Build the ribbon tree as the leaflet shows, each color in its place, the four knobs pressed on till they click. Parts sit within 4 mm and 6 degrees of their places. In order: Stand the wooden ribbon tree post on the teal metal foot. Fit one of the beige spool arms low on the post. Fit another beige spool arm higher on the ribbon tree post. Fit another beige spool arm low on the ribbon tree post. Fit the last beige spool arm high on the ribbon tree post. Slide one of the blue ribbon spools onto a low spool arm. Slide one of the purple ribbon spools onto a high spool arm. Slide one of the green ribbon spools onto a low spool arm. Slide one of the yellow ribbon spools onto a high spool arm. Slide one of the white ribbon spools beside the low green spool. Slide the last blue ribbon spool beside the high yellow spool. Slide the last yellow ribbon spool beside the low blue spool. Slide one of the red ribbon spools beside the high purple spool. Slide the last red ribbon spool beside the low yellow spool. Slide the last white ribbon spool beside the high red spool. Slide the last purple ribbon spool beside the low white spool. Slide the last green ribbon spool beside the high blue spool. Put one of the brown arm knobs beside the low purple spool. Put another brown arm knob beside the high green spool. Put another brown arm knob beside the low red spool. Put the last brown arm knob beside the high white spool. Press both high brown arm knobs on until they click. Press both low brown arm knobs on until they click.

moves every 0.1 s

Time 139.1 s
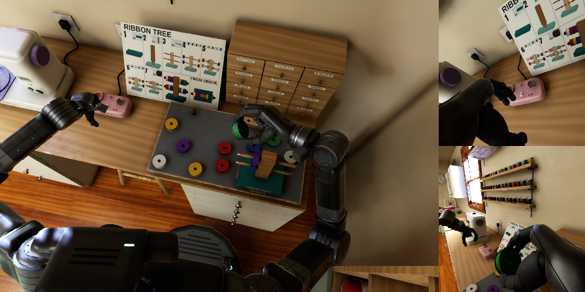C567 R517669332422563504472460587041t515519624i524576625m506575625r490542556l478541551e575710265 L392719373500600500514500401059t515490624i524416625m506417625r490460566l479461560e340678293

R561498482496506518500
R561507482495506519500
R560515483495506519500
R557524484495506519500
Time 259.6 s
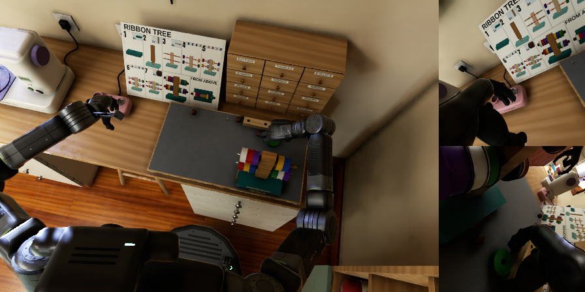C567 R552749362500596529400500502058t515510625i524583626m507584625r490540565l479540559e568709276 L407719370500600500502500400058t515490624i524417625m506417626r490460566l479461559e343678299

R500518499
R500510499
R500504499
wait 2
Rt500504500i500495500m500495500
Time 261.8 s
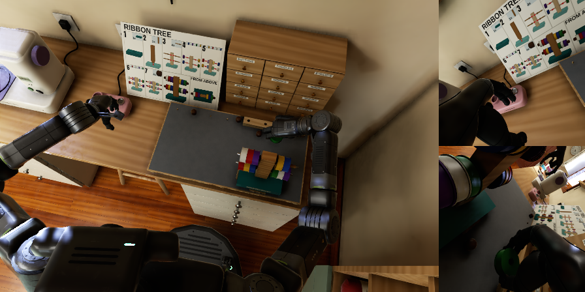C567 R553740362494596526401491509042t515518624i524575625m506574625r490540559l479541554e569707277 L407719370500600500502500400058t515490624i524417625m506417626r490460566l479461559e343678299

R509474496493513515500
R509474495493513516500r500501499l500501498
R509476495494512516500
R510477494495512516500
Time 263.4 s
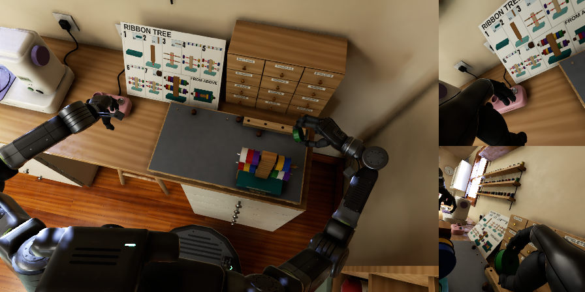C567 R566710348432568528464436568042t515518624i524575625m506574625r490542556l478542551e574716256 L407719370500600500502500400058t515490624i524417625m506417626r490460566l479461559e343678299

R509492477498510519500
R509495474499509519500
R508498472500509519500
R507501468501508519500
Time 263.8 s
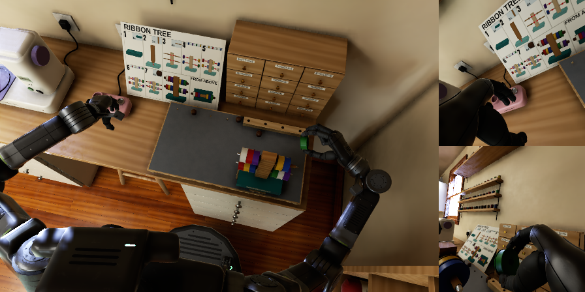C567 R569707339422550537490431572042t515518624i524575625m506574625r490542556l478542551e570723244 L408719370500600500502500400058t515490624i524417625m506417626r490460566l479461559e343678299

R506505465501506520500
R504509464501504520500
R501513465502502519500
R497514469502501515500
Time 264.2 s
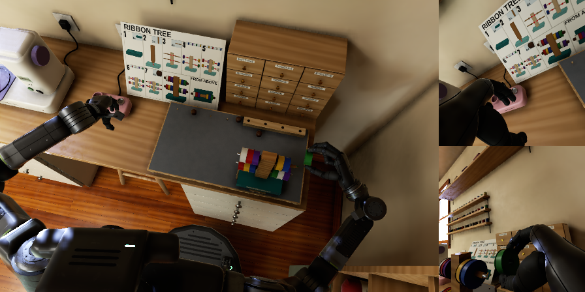C567 R570709326415528544513431571042t515518624i524575625m506574625r490542556l478542551e561731233 L408719369500600500502500400058t515490624i524417625m506417626r490460566l479461559e343678299

R493512477502499510500
R492508486501499506500
R495504494
hold
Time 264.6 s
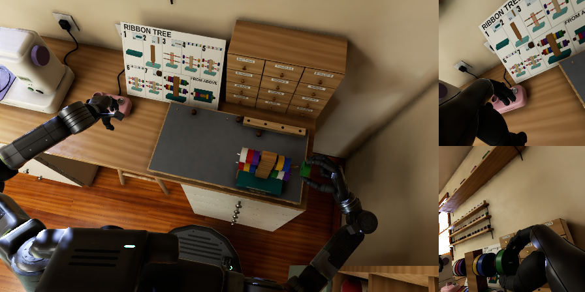C567 R568713319412518544520431570042t515518624i524575625m506574625r490542556l478542551e554734228 L407719369500600500502500400058t515490624i524417625m506417626r490460566l479461559e343678299

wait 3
R500500501
hold
R500500501
hold
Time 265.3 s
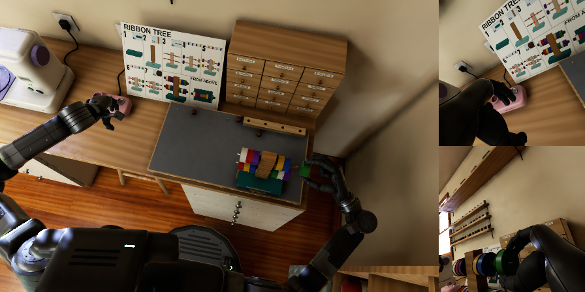C567 R568713319412519544520431570042t515518624i524575625m506574625r490542556l478542551e555734228 L407719369500600500502500400058t515490624i524417625m506417626r490460566l479461559e343678299

hold
R499500500500499500500
R498500501
R497499501500498501500
R497499501500498501500
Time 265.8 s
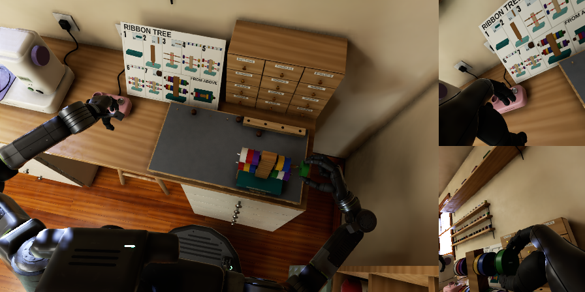C567 R567713319411518542519431570042t515518624i524575625m506574625r490542556l478542551e555734229 L407719369500600500502500400058t515490624i524417625m506417626r490460566l479461559e343678299

R497500501500498501500
R497500501500498501500
R497500501
R496499501
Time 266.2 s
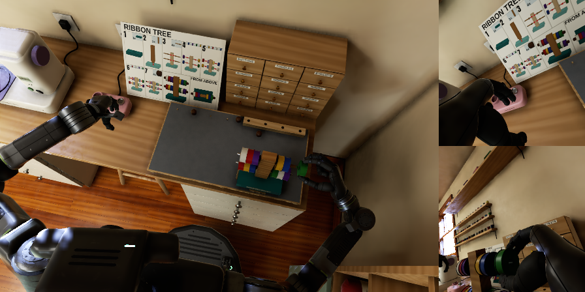C567 R566713320410517540518431570042t515518624i524575625m506574625r490542556l478542551e555734230 L407719369500600500502500400058t515490624i524417625m506417626r490460566l479461559e343678299

R495499501500499500500
R494500501
R494500501
R494499501
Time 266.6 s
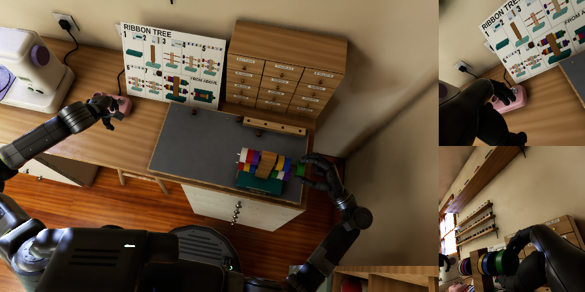C567 R564713320410517539518431570042t515518624i524575625m506574625r490542556l478542551e554735230 L407719369500600500502500400058t515490624i524417625m506417626r490460566l479461559e343678299

R495499501
R495499502500500499500
R495499502
R494499502
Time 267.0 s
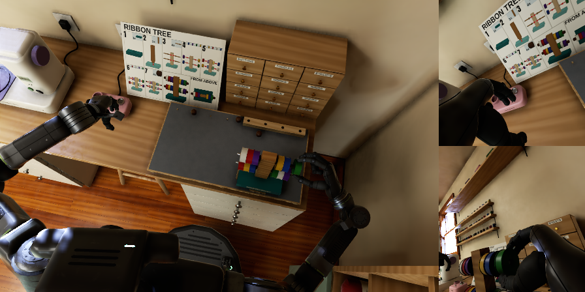C567 R562713321410518539517431570042t515518624i524575625m506574625r490542556l478542551e553735230 L407719369500600500502500400058t515490624i524417625m506417626r490460566l479461559e343678299

R494500501
R494499501500500499500
R495499501
R495499502
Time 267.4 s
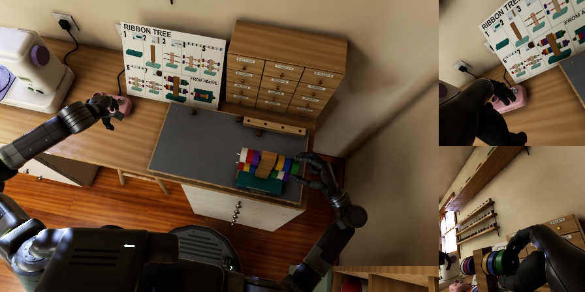C567 R559713321410519539517431571042t515518624i524575625m506574625r490542556l478542551e552736229 L407719369500600500502500400058t515490624i524417625m506417626r490460566l479461559e343678299

R495500501
R496499501
R497499501
hold
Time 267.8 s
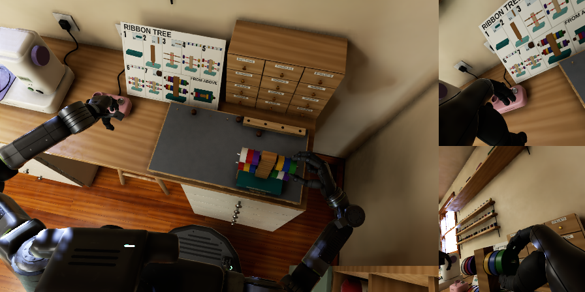C567 R558713322410519539517431571042t515518624i524575625m506574625r490542556l478542551e551736229 L407719369500600500502500400058t515490624i524417625m506417626r490460566l479461559e343678299

hold
hold
Rt501522496i498487498m501489497
Rt500508499i499496499m500496499
Rt500499500i500501500m500501500
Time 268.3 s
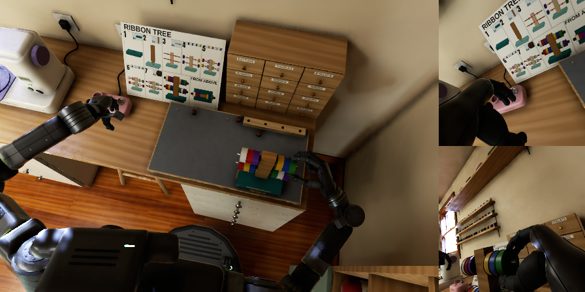C567 R558713322410519539517431571043t514517625i524575625m507575625r490542556l478542551e551736229 L407719369500600500502500400058t515490624i524417625m506417626r490460566l479461559e343678299

Ri500502500
Rt500499500i500502500m500502500
Rt500499500i500502500m500502500
Rt500495500i500505500m500506500r500499501l500499501
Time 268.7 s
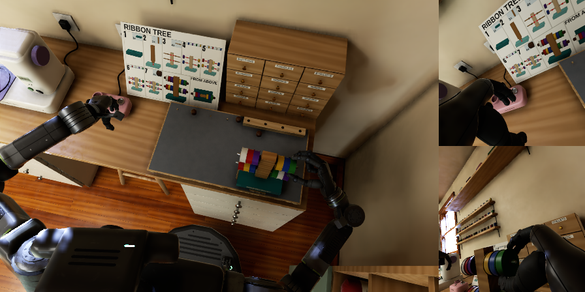C567 R558713322410519539517431570047t514515624i524577625m506577625r490542556l478542551e551736229 L407719369500600500502500400058t515490624i524417625m506417626r490460566l479461559e343678299

Rt501494500i500506500m500507500r500497503
Rt501496500m500505500r500498506l500498505
hold
R502499499
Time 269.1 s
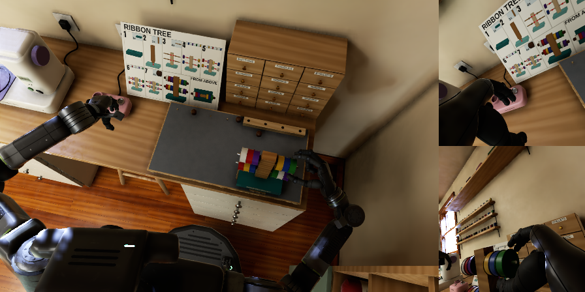C567 R558713322410519539517431571058t515510625i524583625m506583625r490540561l478540555e551736229 L407719369500600500502500400058t515490624i524417625m506417626r490460566l479461559e343678299

R511499497r500500502l501499503
R520500495r500500502l501499503
R524500494r500500502
R522500495r500500502
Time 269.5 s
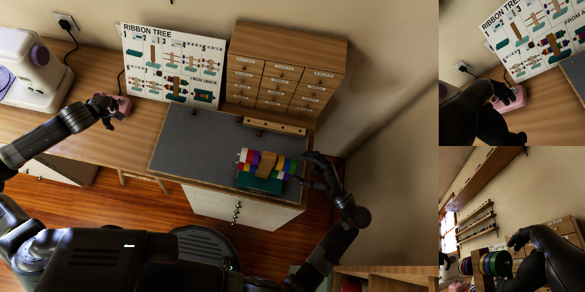C567 R564713320410519539517431570058t515510624i524583625m506583625r490540564l479538558e554735230 L407719369500600500502500400058t515490624i524417625m506417626r490460566l479461559e343678299

R514499496r500500502l500501501
hold
hold
hold
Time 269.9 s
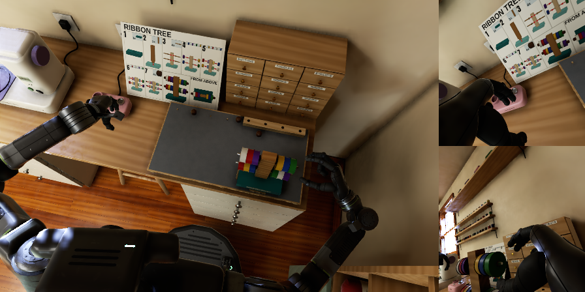C567 R567713319410519539517431570058t515510624i524583625m506583625r490540566l479539559e556734230 L407719369500600500502500400058t515490624i524417625m506417626r490460566l479461559e343678299

R501500504498499496500t500503500i500497500m500497500
R502501508496497492500t500509500i500492500m500491500
R501501512494495487500t500512500i500488500m500488500
R498503515492494485500t500511500i500489500m500489500
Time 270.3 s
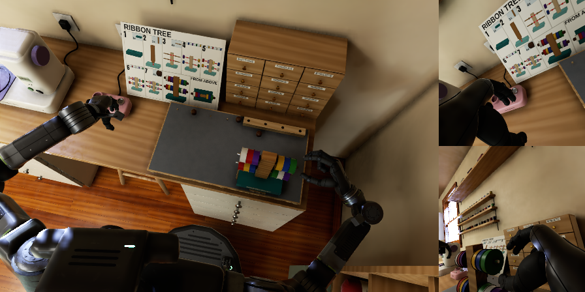C567 R567714322411531534505434575040t515519625i524574626m506574625r490540566l479539559e560731232 L407719369500600500502500400058t515490624i524417625m506417626r490460566l479461559e343678299

R496503517491492483500t500504500i500494500m500495500
R494504518491491482500t500503500i500497500m500497500
R493504519492490481500i499498499m500498499
R492506519493490482500t500510498i499494499m500494498r500500498l500500499
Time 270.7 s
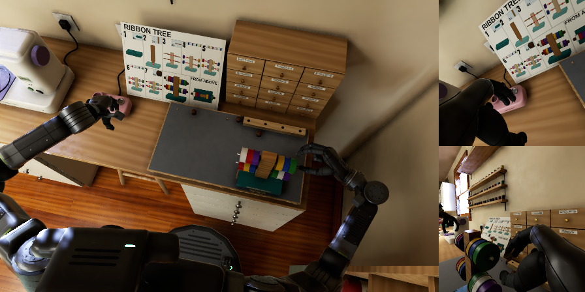C567 R565717329418554518481444581030t515523625i524569625m506569625r490540566l479539559e570724238 L408719369500600500502500400058t515490624i524417625m506417626r490460566l479461559e343678299

R491506519494488483500t500502500i500499500m500499500r499500500l500500501
R490507519495488483500i500502501m500502501r500500501l500500501
R489508519496487483500m500503501
R489509517497486484500
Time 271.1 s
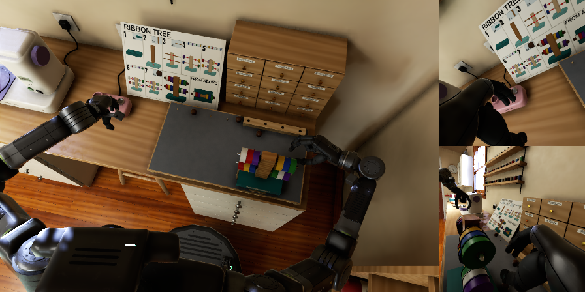C567 R562721336431572501456457579029t515525625i523569626m506569625r490540566l478539560e576717249 L408719370500600500502500400058t515490624i524417625m506417626r490460566l479461559e343678299

R488509516498485484500
R488510515499485485500
R488511514500484485500
R488512513501484485500
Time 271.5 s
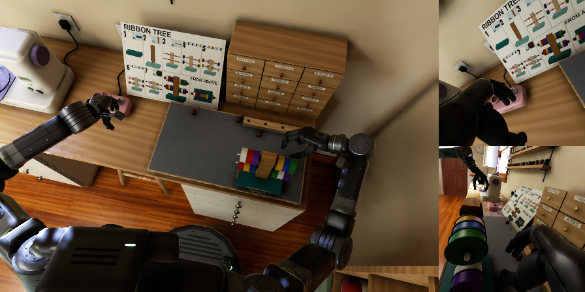C567 R558726341448584487433469568029t515525625i523569626m506569625r490540566l478539560e576711262 L408719370500600500502500400058t515490624i524417625m506417626r490460566l479461559e343678299

R489512511503484486500
R489512509505484486500
R489513507506484487500
R489514506507484487500
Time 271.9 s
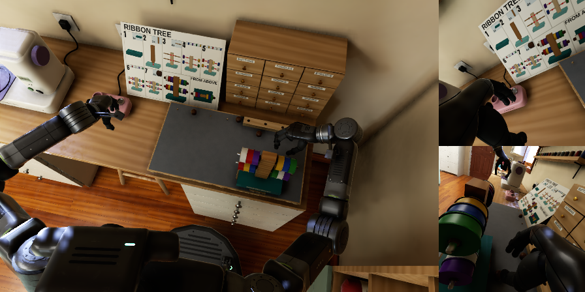C567 R555731345467593483416479550029t515525625i523569626m506569625r490540566l478539560e574707271 L408719370500600500502500400058t515490624i524417625m506417626r490460566l479461559e343678299

R490515504508484487500
R491514502509485487500
R491515500511485488500
R492516499512486489500
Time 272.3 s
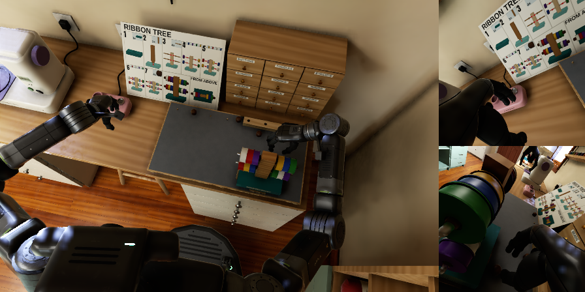C567 R552738346486599490405490529029t515525625i523569626m506569625r490540566l478539560e572707273 L407719370500600500502500400058t515490624i524417625m506417626r490460566l479461559e343678299

R493516498512487489500
R495515498511489490500
R497513498510491492500
R498510498508494494500
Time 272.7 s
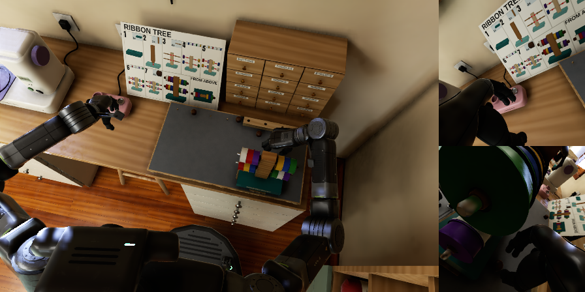C567 R550744346499600503401499515029t515525625i523569626m506569625r490540566l478539560e572709270 L407719370500600500502500400058t515490624i524417625m506417626r490460566l479461559e343678299

R500505498
R500501498502499499500
hold
hold
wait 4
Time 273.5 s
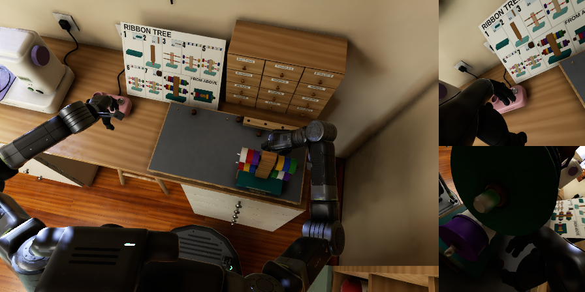C567 R550745346501600506401500513029t515525625i523569626m506569625r490540566l478539560e572710269 L407719370500600500502500400058t515490624i524417625m506417626r490460566l479461559e343678299

R500499498
hold
hold
hold
R501507499
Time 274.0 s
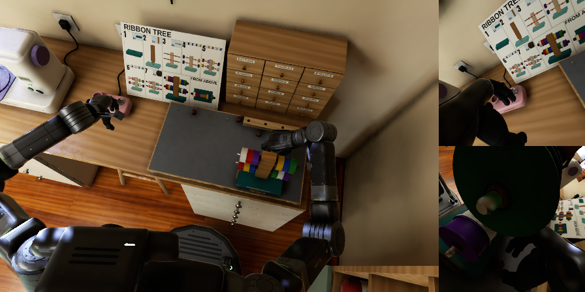C567 R550745346501600506401500513029t515525625i523569626m506569625r490540566l478539560e572710269 L407719370500600500502500400058t515490624i524417625m506417626r490460566l479461559e343678299

R501516499
R500521499
R500518499
R500511499
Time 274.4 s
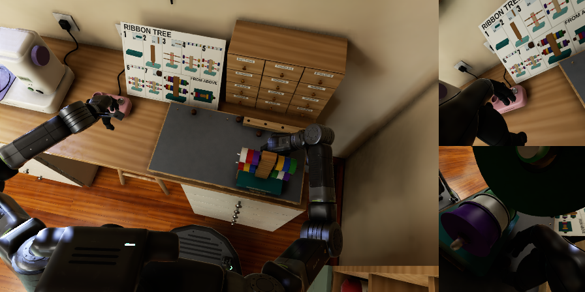C567 R551751346501600506401500513029t515525625i523569626m506569625r490540566l478539560e571712268 L407719370500600500502500400058t515490624i524417625m506417626r490460566l479461559e343678299

R500504499500500500500
hold
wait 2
Rt500506500i500494500m500495500
hold
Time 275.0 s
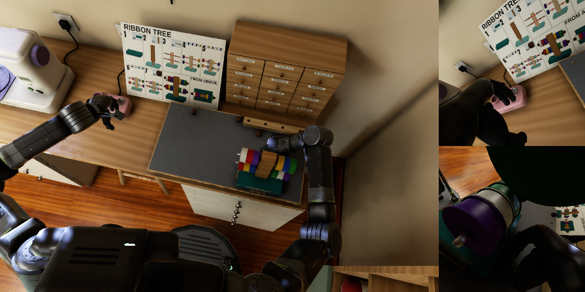C567 R551753346501600506401500513028t515526625i523569626m506568625r490540566l478539560e571712268 L407719370500600500502500400058t515490624i524417625m506417626r490460566l479461559e343678299

Rt500506500i500493500m500495500
Rt500505500i500493500m500495500
Rt500505500i500493500m500495500
Rt500500499i500499499m500495500
